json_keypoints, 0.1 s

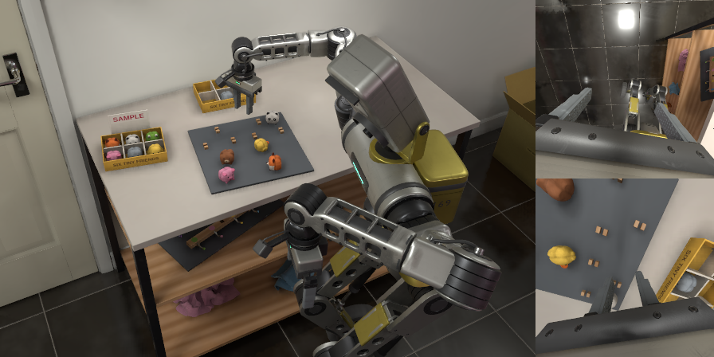R 283 -562 882, 0 -1 -100, 64 -76 1, 37. L 317 250 1066, 0 0 -100, 0 -100 0, 110. Base. Camera 542 935 2028, -16 -70 -69, -98 21 1
{"right": {"points": [282.6, -560.4, 1002.3, 264.3, -539.8, 882.0, 301.3, -583.7, 882.5]}, "left": {"points": [316.8, 250.3, 1186.2, 316.7, 185.4, 1066.2, 316.7, 315.4, 1066.2]}, "base": [0.0, 0.0, 0.000]}

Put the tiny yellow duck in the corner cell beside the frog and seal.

{"right": {"points": [271.9, -512.0, 999.3, 242.4, -489.5, 879.2, 300.3, -536.2, 879.3]}, "left": {"points": [316.6, 250.3, 1186.1, 316.6, 185.3, 1066.1, 316.6, 315.3, 1066.1]}}
